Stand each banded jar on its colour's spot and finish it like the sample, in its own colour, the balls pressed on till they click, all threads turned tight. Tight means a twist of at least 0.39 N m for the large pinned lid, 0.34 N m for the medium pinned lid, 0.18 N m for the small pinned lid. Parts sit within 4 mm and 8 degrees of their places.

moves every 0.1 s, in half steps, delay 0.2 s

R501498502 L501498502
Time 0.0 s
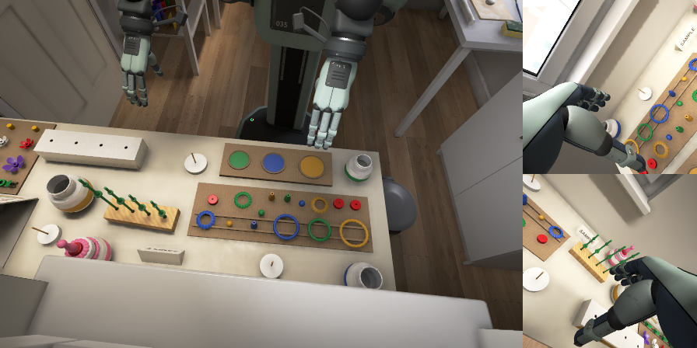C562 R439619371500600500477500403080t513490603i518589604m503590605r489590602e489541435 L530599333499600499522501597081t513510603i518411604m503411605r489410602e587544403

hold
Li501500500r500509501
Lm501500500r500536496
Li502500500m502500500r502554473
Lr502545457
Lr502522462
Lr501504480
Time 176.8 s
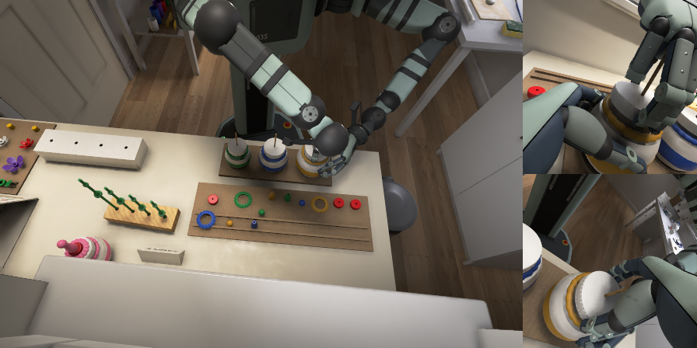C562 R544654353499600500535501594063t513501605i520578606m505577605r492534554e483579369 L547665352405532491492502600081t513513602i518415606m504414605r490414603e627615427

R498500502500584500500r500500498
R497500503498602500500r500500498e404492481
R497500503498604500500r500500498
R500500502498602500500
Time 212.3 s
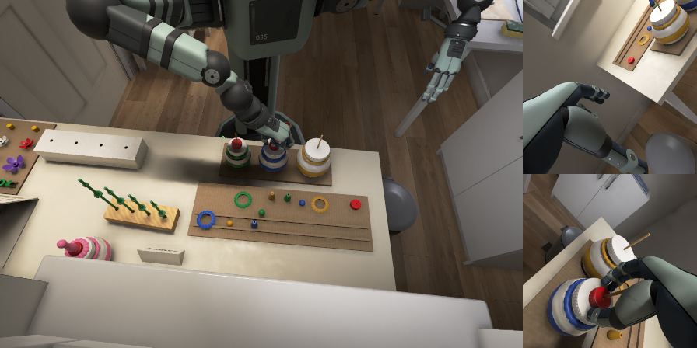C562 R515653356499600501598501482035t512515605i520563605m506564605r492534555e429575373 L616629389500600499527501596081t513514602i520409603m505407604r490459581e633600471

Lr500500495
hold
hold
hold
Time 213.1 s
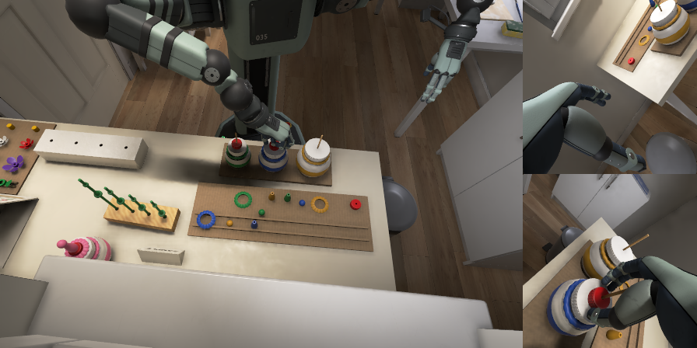C562 R515650356499600501598501482035t512515605i520563605m506564605r492534555e428573374 L614630387500600499527501596081t513509603i519412604m505411605r491466556e633599471

R428448490498516498500m500503500 L449538425500516502500t500489500i500510500m501511500
R404470489498524498500 L451538426498516500500t500495500i500511500m501511500
R392480488500528500500 L449540427498516500500t500495500i501505500m500511500
R392486488500528500500e425544553 L449540427498514502500i501504500m500505500
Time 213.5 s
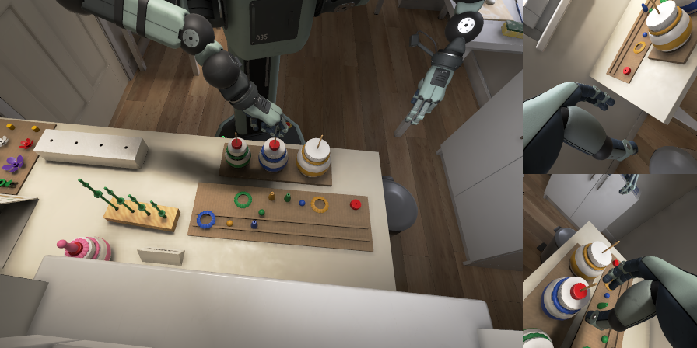C562 R506635355500600500597500475044t512511605i520568605m505568605r492534555e418569383 L605638372500600500537500593056t513493604i519426605m505423605r491466556e633590459

R394488487500528500500e431554550 L451540426498514502500t500499500i501500500
R396490487500528502500e441562544 L453538424498516500500t500489499i499506499m500504499r500500499
R396492487500528502500e449576536 L453538424498516500500t500499500i500501500m500501500r501500500
R394492487498528502500e460576534 L453540426498516500500t500492500i499505500m500504500r500500499
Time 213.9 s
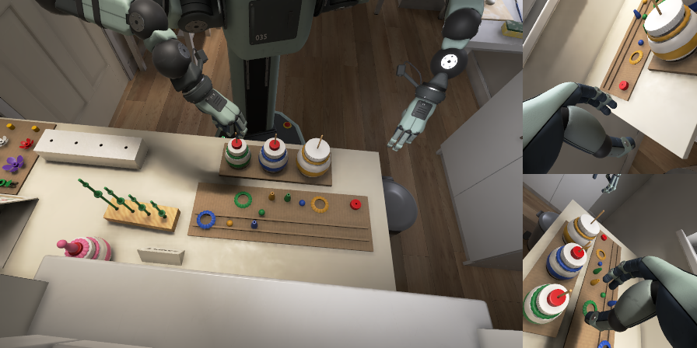C562 R485632352501600500590499457045t512511605i520568605m505568605r492534555e400579396 L595646357500600499546501589045t513489604i520432605m505431605r491466556e628584440

R394492487498530502500e470564534 L453540426498516500500t500504501i500498501m500500501r500500501
R401492486500528502500e480554524 L452538428498516502500t500503500
R417492488500518502500 L454538428498516502500i500498500m500499500
R438496492500508502500 L458536431500512500500
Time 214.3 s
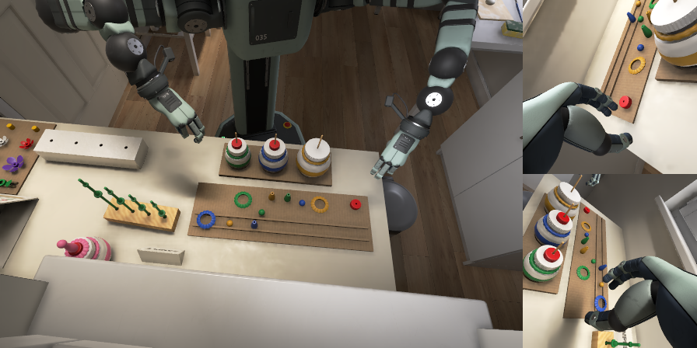C562 R459630348501600499577498436045t512511605i520568605m505568605r492534555e390596405 L583656338501600499558500581036t513483605i520436605m505434605r492466555e619585420

R468496497 L465530445500508500500
L475520464
L489510483
hold
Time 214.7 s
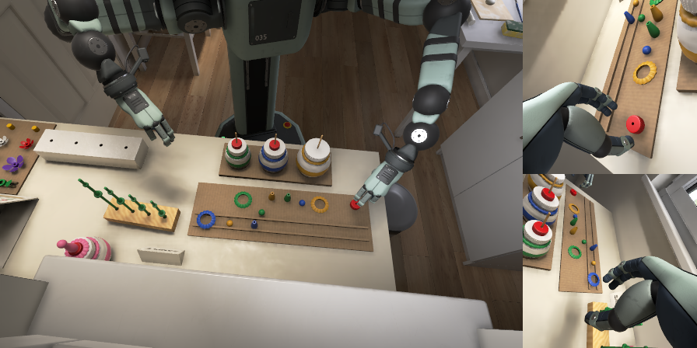C562 R445629346501600499571498430045t512511605i520568605m505568605r492534555e388603408 L574664323500600499566500575041t513488604i520434605m505433605r492466556e607591405

L502498502
hold
hold
hold
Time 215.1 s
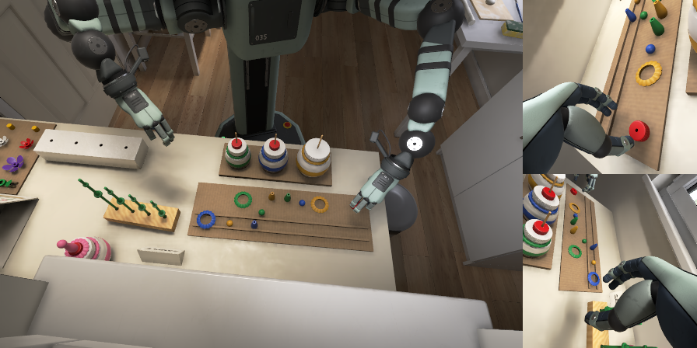C562 R445629346501600498571498430045t512511605i520568605m505568605r492534555e388602408 L572665320500600499566501575041t513488604i520434605m505433605r492466556e605593402

R503498503 L503498503
R505498503 L505498503
hold
hold
hold
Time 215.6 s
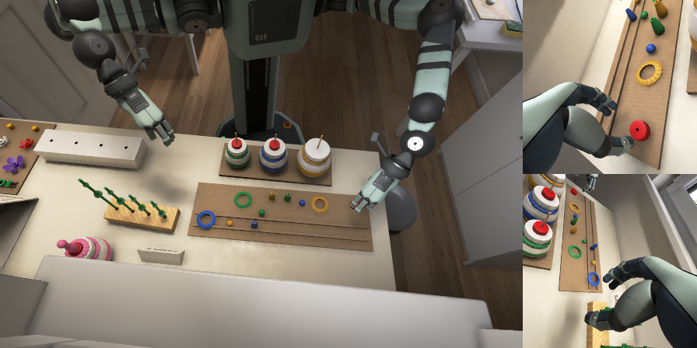C562 R445629346501600498571499430045t512511605i520568605m505568605r492534555e388602408 L573665320500600499566501575041t513488604i520434605m505433605r492466556e605593402

L503516507
L504536511498500500500
L502542509
L501538504
L502528502
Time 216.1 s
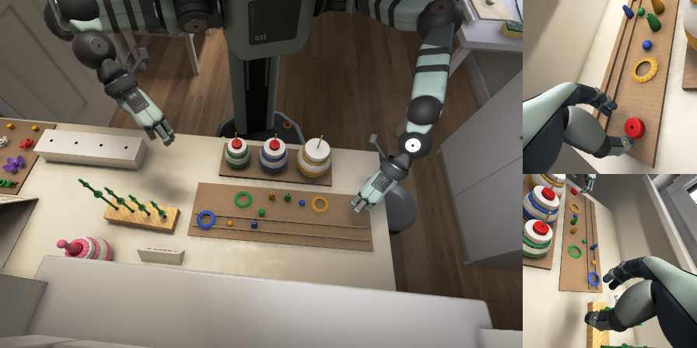C562 R445629346501600498571499430045t512511605i520568605m505568605r492534555e388602408 L573669321500600498566501575041t513488604i520434605m505433605r492466556e606594403

L501520504
L501510504
hold
hold
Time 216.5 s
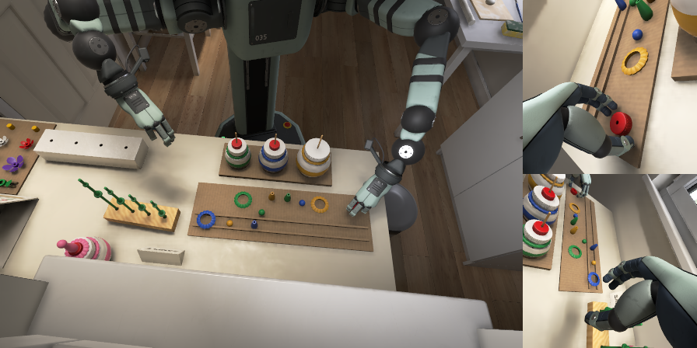C562 R445629346501600499571499430045t512511605i520568605m505568605r492534555e388602408 L573676321500600498566501575041t513488604i520434605m505433605r492466556e606598402

Lt500498500i500502500m500502500
Lt500494500i500505500m500505500
hold
Li500505500m500505500
Lt500496500i500505500m500505500
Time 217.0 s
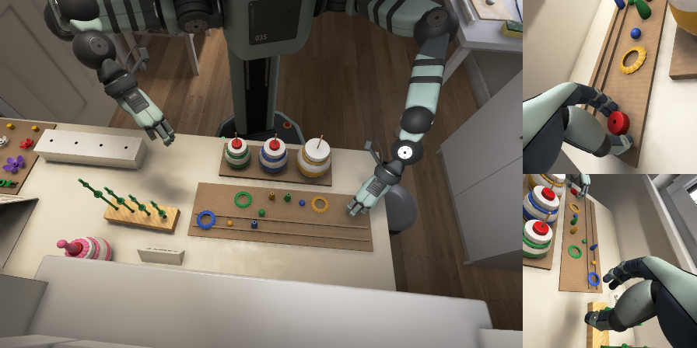C562 R445629346501600498571498430045t512511605i520568605m505568605r492534555e388602408 L573677322500600498566501575035t513485604i520437605m505436605r492466556e606598402

Lt500496500i500505500m500505500
Lt500496500i500505500m500505500
Lt500501500i500501500m500505500
Lt500498500i500502500m500501500
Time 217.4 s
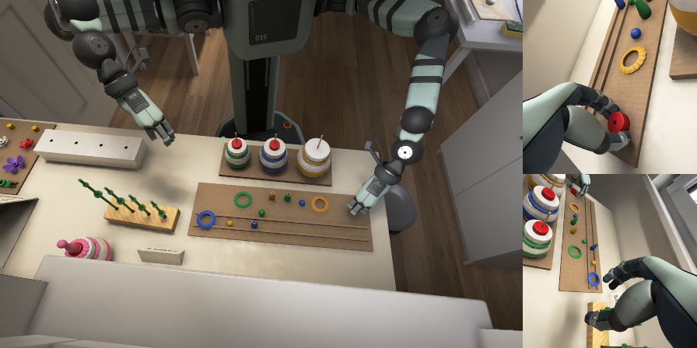C562 R445629346501600498571499430045t512511605i520568605m505568605r492534555e388602408 L573677322500600498566501575026t513481605i520442606m505442605r492466556e606598402

Lt500491498i500504499m500502499r500500498
Lt501487497i500505498m500502498
Lt501491498i499504499r500500497
Lt501491498i499505499m500504499
L500498502r500500498
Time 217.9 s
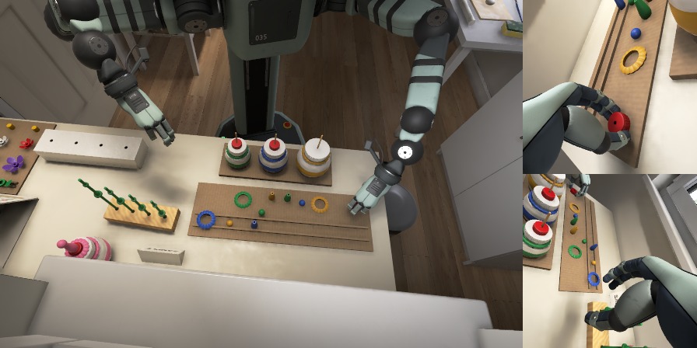C562 R445629346501600498571499430045t512511605i520568605m505568605r492534555e388602408 L573677322500600498566501575024t513480604i520443605m505443605r492466555e606598402

Lt501491498r500500498
Li499506498r500500498
Lt501490498m500505498r500500498
L502494502r500500498
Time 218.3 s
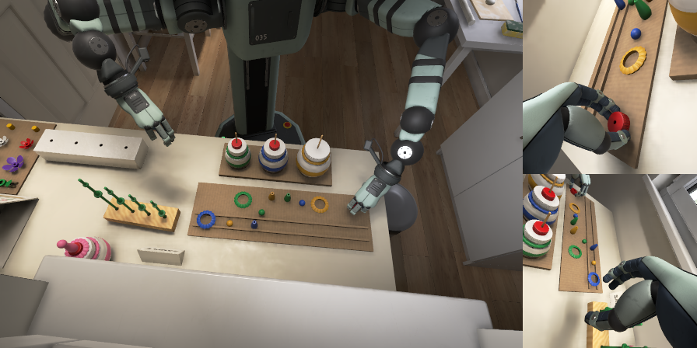C562 R445629346501600498571499430045t512511605i520568605m505568605r492534555e388602408 L573677322500600498566501575024t513479604i520443606m505443605r492466552e606598402

L499472506r500500498
L492446510500502502500t501489498r500499498e510476512
L481426522500504502500t501488497r500499498
L472418535500506500500
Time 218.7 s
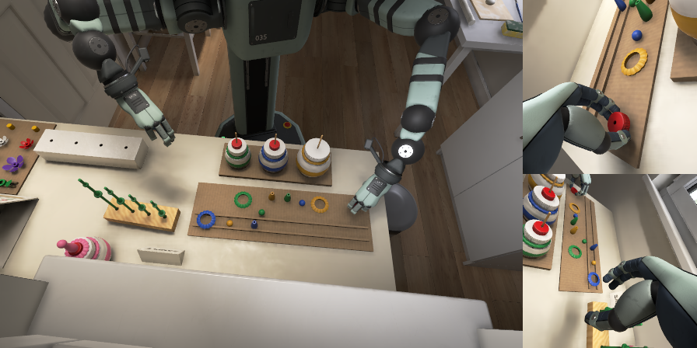C562 R445629346501600499571499430045t512511605i520568605m505568605r492534555e388602408 L573674322500600498566501575023t513480604i520443605m506444605r492466550e606597402

L467416540500506498500t501487497i499506499r500499499
L462420543500506500500i499507498m499505498
L461424547500508500500r500499499
L458428550500508500500
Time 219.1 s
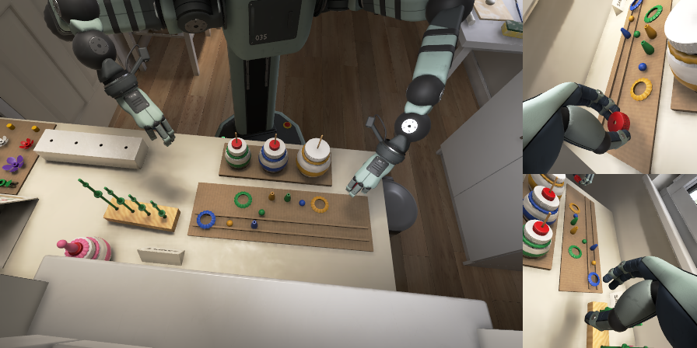C562 R445629346501600498571499430045t512511605i520568605m505568605r492534555e388602408 L567657328500600498569502573023t513479604i520443605m506443605r492465548e609586408

L453430553500506500500e505466526
L451436557500506500500
L450444559502508500500
L450452559502508500500
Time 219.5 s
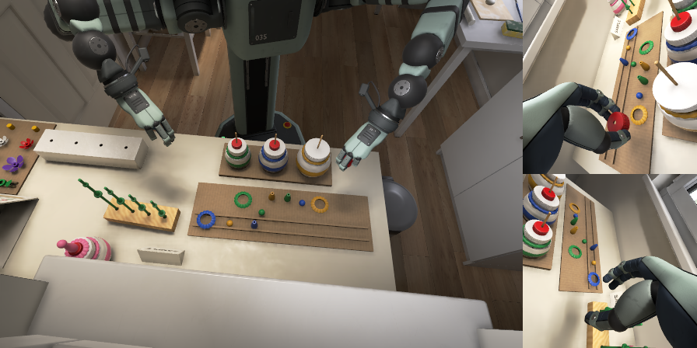C562 R445629346501600499571499430045t512511605i520568605m505568605r492534555e388602408 L557641339500600497572502569023t513479604i520443605m504444605r492464547e611577414

L456470550
L467484538
R502498502 L483492521
hold
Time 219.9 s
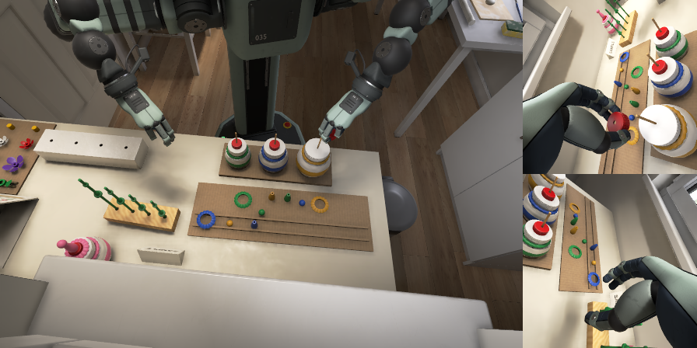C562 R445629346501600498571498430045t512511605i520568605m505568605r492534555e388602408 L546631351500600498575501566023t513479604i520443605m504444605r492464547e610570419

L502500502
hold
L502502502
L502514502502502500500
L500526502504502501500
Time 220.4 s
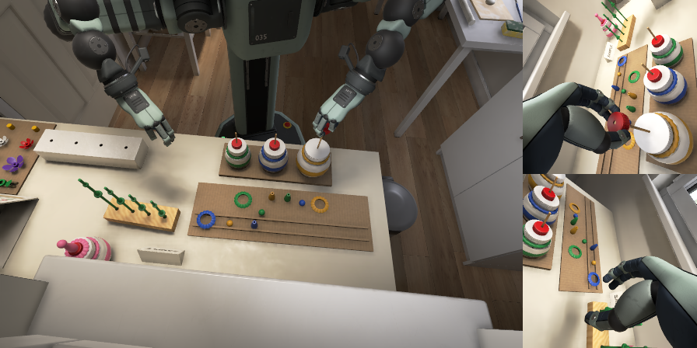C562 R445629346501600499571499430045t512511605i520568605m505568605r492534555e388602408 L543630353500600498575501566023t513479604i520443605m504444605r492464547e610569419

L500530500
L500526502
L501518504500500500500
L502514502t500487497i499507499
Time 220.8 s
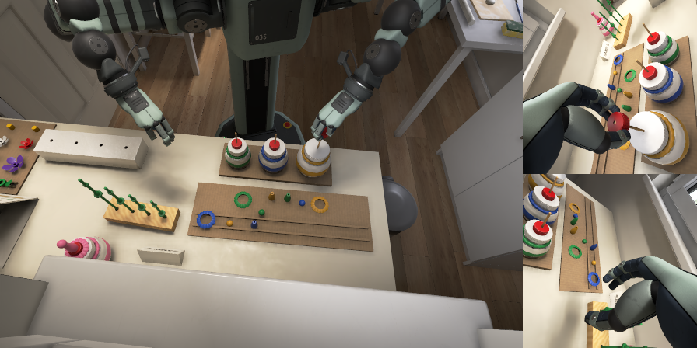C562 R445629346501600498571499430045t512511605i520568605m505568605r492534555e388602408 L543635353500600500576500565023t513479604i520443605m504444605r492464547e610571417

L502510502
L502508502
hold
L502502502
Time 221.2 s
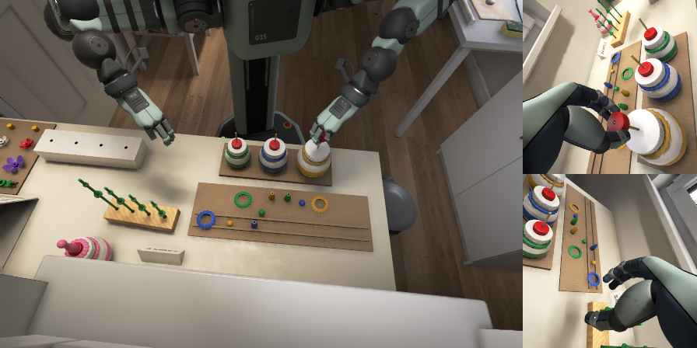C562 R445629346501600498571499430045t512511605i520568605m505568605r492534555e388602408 L543639353500600500576500565023t513479604i520443605m504444605r492464547e610573416

hold
hold
L502514502
L502530502
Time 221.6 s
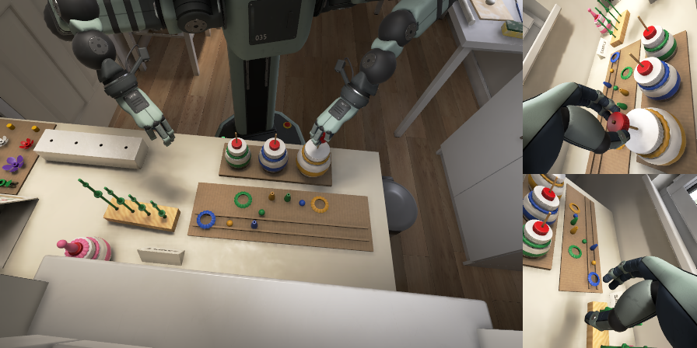C562 R445629346501600498571499430045t512511605i520568605m505568605r492534555e388602408 L543640353500600500576500565023t512479604i520443606m504443605r492464547e610573416

L501536504e503524486
L502536502
L502528502
L501520504t500490498i499505499m501504499
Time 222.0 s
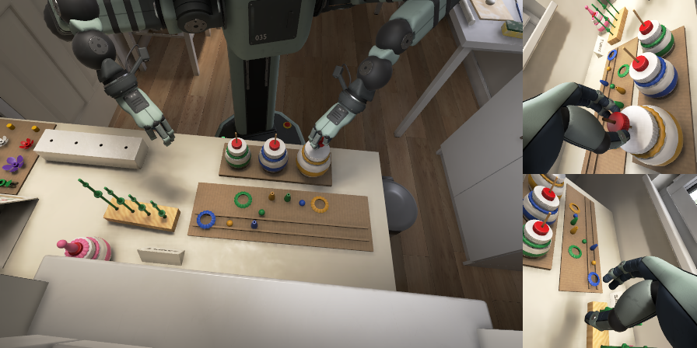C562 R445629346501600498571498430045t512511605i520568605m505568605r492534555e388602408 L543645353500600500576500565023t512479604i520443606m504443605r492464547e611576415

Lt500497500i500502500m500501500
L502502502t500501500i500499500m499500500
Lm499500500
Lt500501500i500499500m500499500
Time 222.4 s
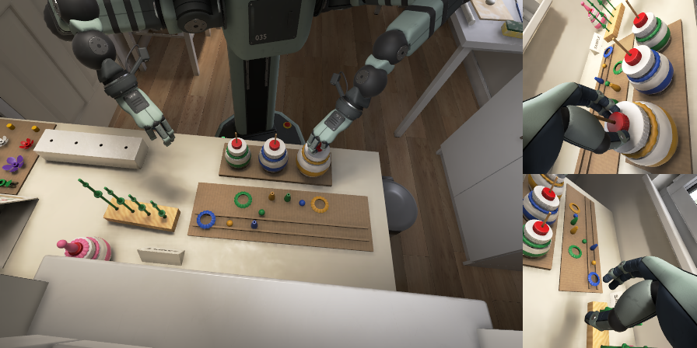C562 R445629346501600499571499430045t512511605i520568605m505568605r492534555e388602408 L543650353500600500576500565024t512479604i520443606m505443605r492464547e611578413

Li500499500
Lt500503500i500497500m500497500
Lt501505500i500494500m500494500r500501502
Lt501504500m501495500r500502505
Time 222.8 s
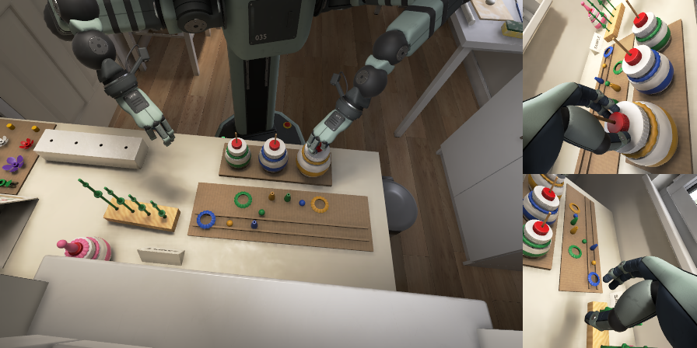C562 R445629346501600498571498430045t512511605i520568605m505568605r492534555e388602408 L543650353500600500576500565027t512481605i520441606m504441605r492464547e611579413

Li500497500r500502507
Lr500501505
Lr500500504
hold
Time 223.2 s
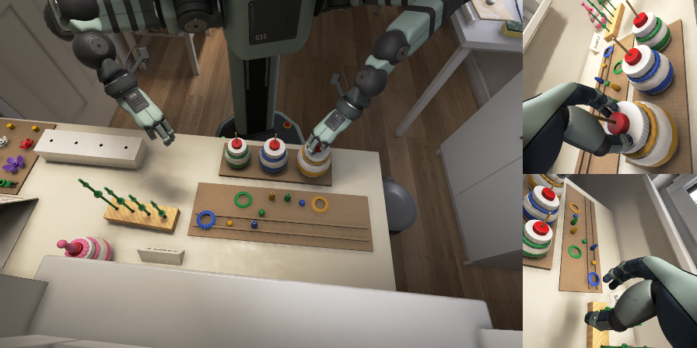C562 R445629346501600498571499430045t512511605i520568605m505568605r492534555e388602408 L543650353500600500576500565036t512485605i520436606m505436605r492466551e611579413

hold
L502470502
L502442502
L502432502
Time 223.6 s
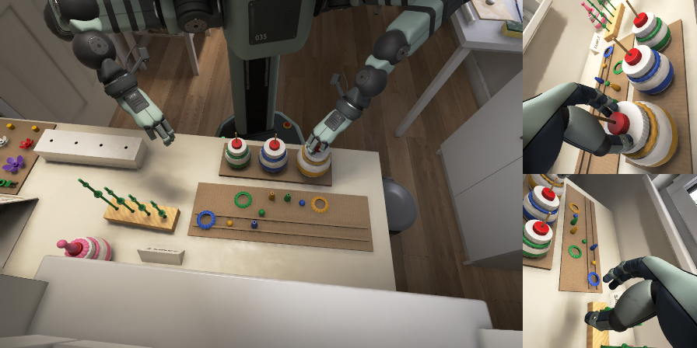C562 R445629346501600499571499430045t512511605i520568605m505568605r492534555e388602408 L543649353500600500576500565037t513485605i520436606m505436605r492466555e611579413

L502438502
L500460502
hold
hold
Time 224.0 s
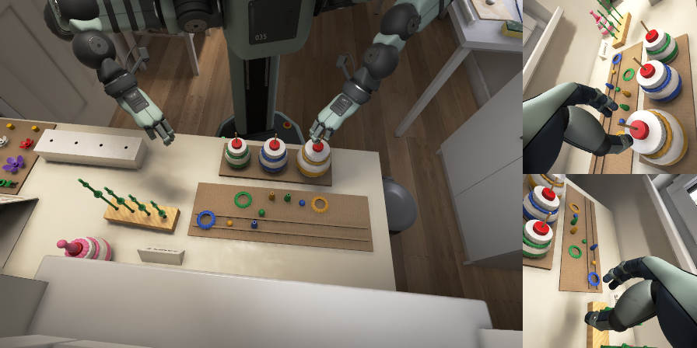C562 R445629346501600498571498430045t512511605i520568605m505568605r492534555e388602408 L543636353500600500576501565037t513485605i520436606m505436605r492466555e610572417

L502500500
hold
Lt500503500i500497500m500504498
Lt500510501i498488501m499517489
Lt500519500i496480499m499523476
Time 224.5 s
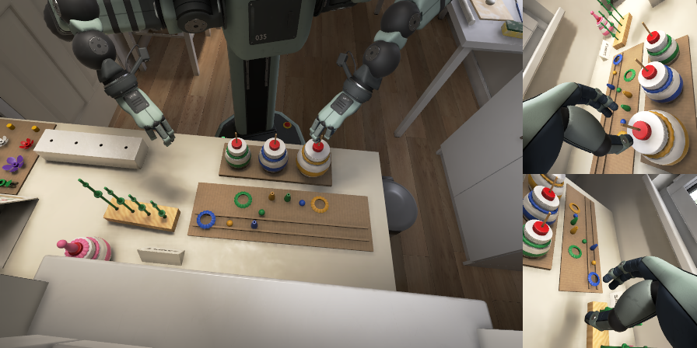C562 R445629346501600499571499430045t512511605i520568605m505568605r492534555e388602408 L543635353500600500576500565037t513485605i520436606m505436605r492466555e610571417

Lt500521499i494480498m500522465
Lt500516498i494487497m501511469
Lm501504484
Lm500502494
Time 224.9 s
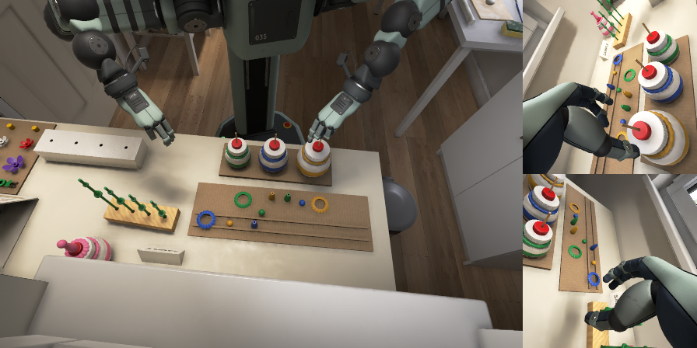C562 R445629346501600498571499430045t512511605i520568605m505568605r492534555e388602408 L543635353500600500576500565051t512502605i516417606m504459582r492466555e610571417

Li500498499m500500497
L502502500t500499500i500502500m500500497
L504520482502502500500t500495501i500505499
L507540461503504503500t500492500i500508494
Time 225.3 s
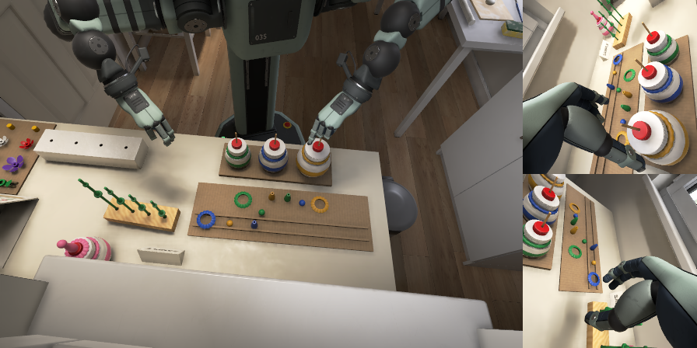C562 R445629346501600498571499430045t512511605i520568605m505568605r492534555e388602408 L543635353500600500576500565058t512510603i512414605m505464564r492466555e610571417

L508558444505508505500t500492498i500508492e484546453
L510566437505510505500t500494496i500502495
L511570433507508506500t500495494i500500497
L510568435507508506500t500496495i500499500
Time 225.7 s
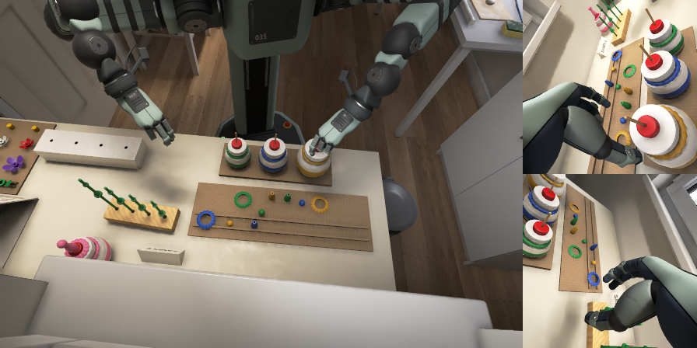C562 R445629346501600498571498430045t512511605i520568605m505568605r492534555e388602408 L544643345498600503578500562046t513502604i513424601m505463562r492466555e607577411

L510568437505510505500t500497501i500505499
L510564439505508505500t500501500i500501499
L507552450503504503500t500500498i500500499
L506536464500502502500
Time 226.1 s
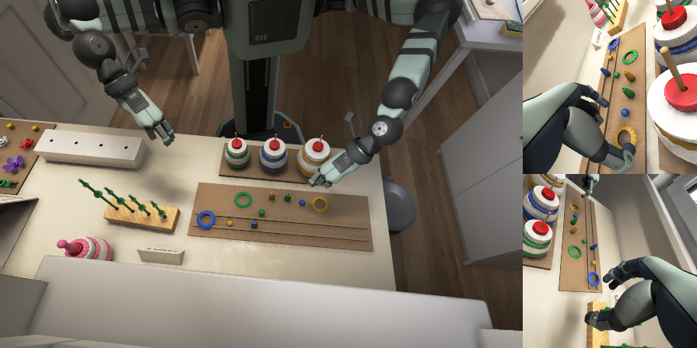C562 R445629346501600498571499430045t512511605i520568605m505568605r492534555e388602408 L546659330494599509583500556040t513497599i513425599m505463562r492466555e598588399

L504518482
hold
L503498503500500500500
hold
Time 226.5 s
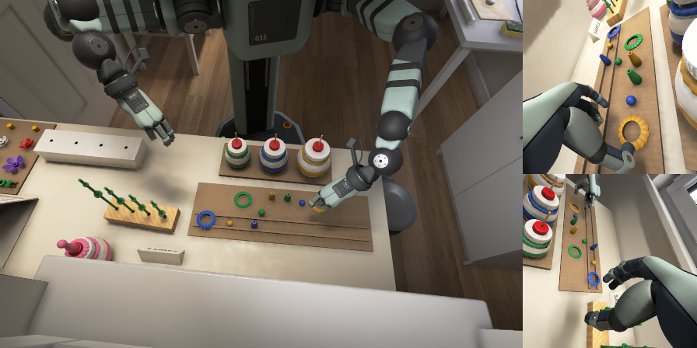C562 R445629346501600499571499430045t512511605i520568605m505568605r492534555e388602408 L547668321492599511584500554039t513496597i513425598m505463562r492466555e590597392

hold
L502518502
L501536504
L501542504
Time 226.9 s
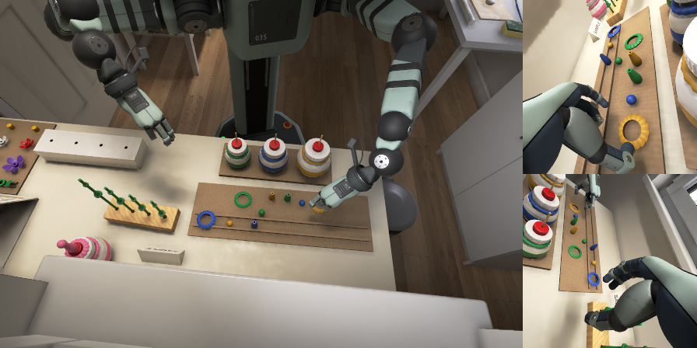C562 R445629346501600498571498430045t512511605i520568605m505568605r492534555e388602408 L547668321492599511584500554039t513496597i513425598m505463562r492466555e590597392

L502536502
L502528502
L500520502t500498498i500502498
L502512502t500495495i500505494
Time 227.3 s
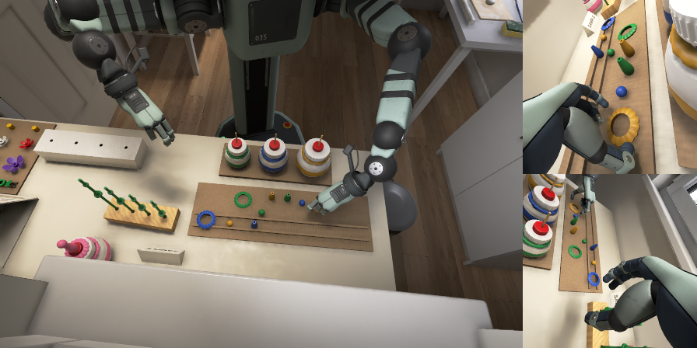C562 R445629346501600498571499430045t512511605i520568605m505568605r492534555e388602408 L547676321493599511584500554039t513496597i513425598m505463562r492466555e589602391

L501508504t500494495
Lt500495496i500504496
L502504502t500495498i500504499
Lt500496499i500504500
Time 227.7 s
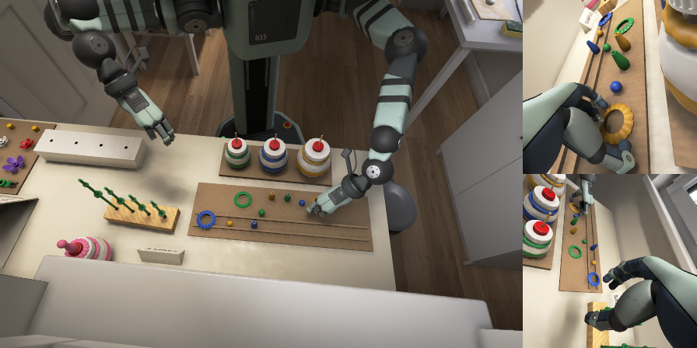C562 R445629346501600498571498430045t512511605i520568605m505568605r492534555e388602408 L547680321493599511584500554033t513492593i513430593m505463562r492466555e588604391

Lt499500500i500501499
Lt500498500i501503499m500500499
Lt500497500i501505499m500500497r500500498
Lt500495499i501506499
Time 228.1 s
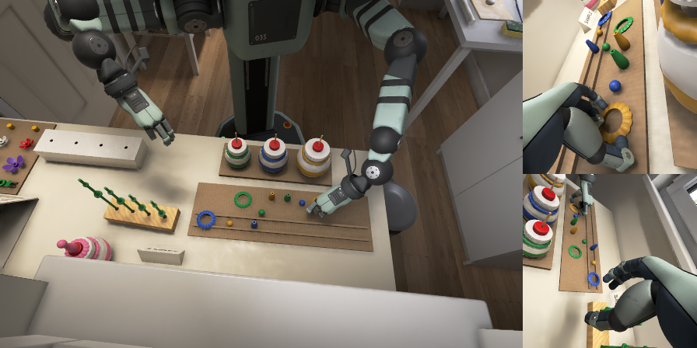C562 R445629346501600498571498430045t512511605i520568605m505568605r492534555e388602408 L547680321493599511584500554029t513490591i513432591m505463562r492466555e588604391

Lm500500497r500500497
Lm500500497
L500498502r500500498
L500496502r500499498
L502494502
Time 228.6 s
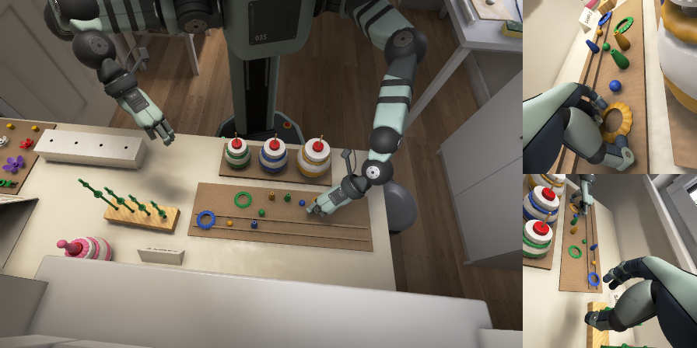C562 R445629346501600498571498430045t512511605i520568605m505568605r492534555e388602408 L547680321493599511584500554028t513488591i513432591m505463558r492466552e588604391

L501490504t500495499i501507499m500500498r500499498
L501484504
L501476504t500494499i501509499m500500498r500499498
L499456514
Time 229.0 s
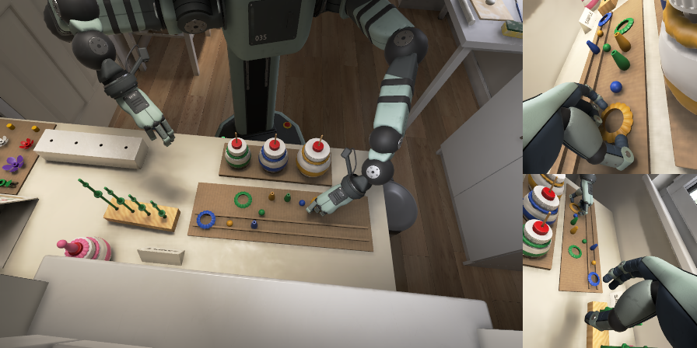C562 R445629346501600499571499430045t512511605i520568605m505568605r492534555e388602408 L547679321493599511584500554028t513488591i513432591m505463557r492465550e588603391

L498434526i501509498m500499498r500499498
L498416538e537448527
L496408546
L495406548
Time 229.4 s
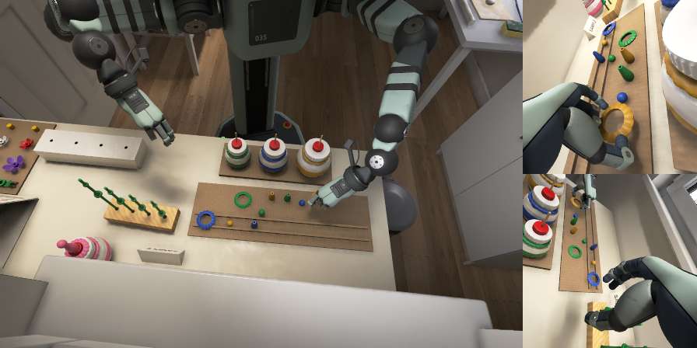C562 R445629346501600499571499430045t512511605i520568605m505568605r492534555e388602408 L547670324493599511584500554028t513488591i513433592m505463555r492464548e592596394

L495408548
L495408550
L494412556
L493426568
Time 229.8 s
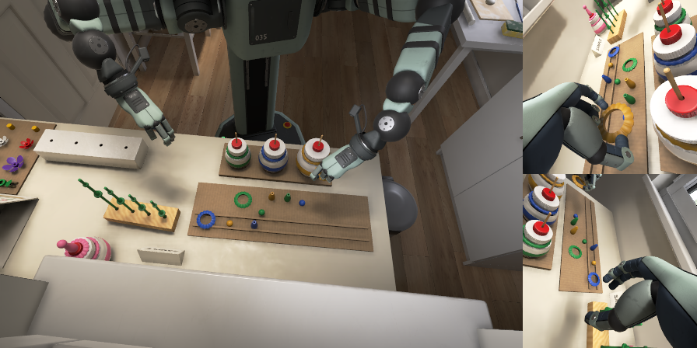C562 R445629346501600498571498430045t512511605i520568605m505568605r492534555e388602408 L546650334493599511584501554028t513489591i513433592m505462553r492464547e600583402

L492448572
L493504558e526504522
L497558534e522532501
L500572516e511536488
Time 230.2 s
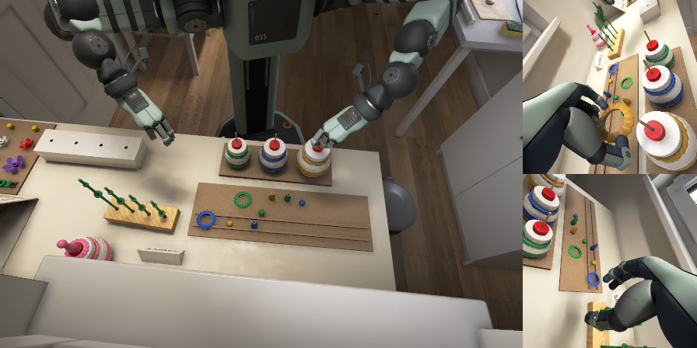C562 R445629346501600498571498430045t512511605i520568605m505568605r492534555e388602408 L544634348493599510584500554028t513489591i513433592m505462553r492464547e607573413

L501558506e505528489
L499530504500500500500e500516492
hold
L502498502
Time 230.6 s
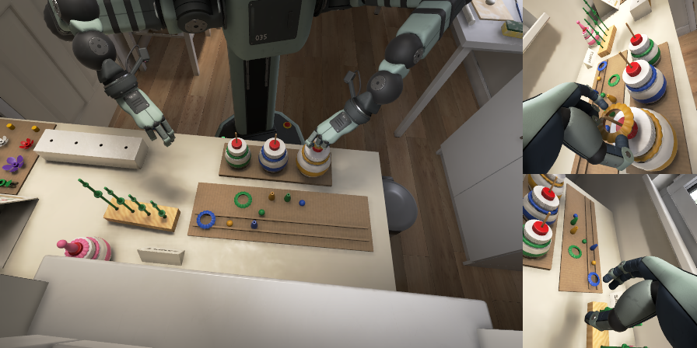C562 R445629346501600499571499430045t512511605i520568605m505568605r492534555e388602408 L543647352493599511584500554028t513489591i513433592m505462553r492464547e610580412

hold
hold
L502500502
hold
L502500502
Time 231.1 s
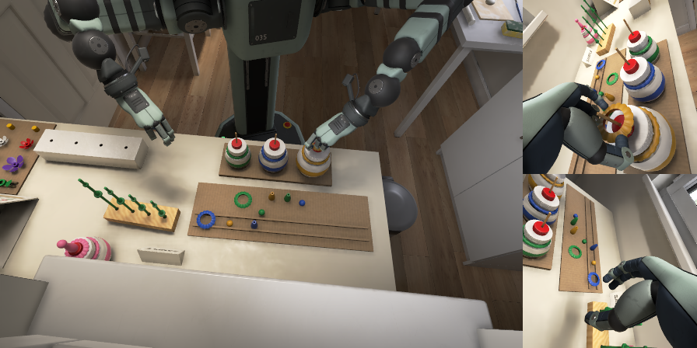C562 R445629346501600498571499430045t512511605i520568605m505568605r492534555e388602408 L543648352493599511584500554028t513489591i513433592m505462553r492464547e610580412

L502500502
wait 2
L502508500507500508500
L504516501513500513500
L504522501510500510500
L504522501t500495499i500506498m500500499
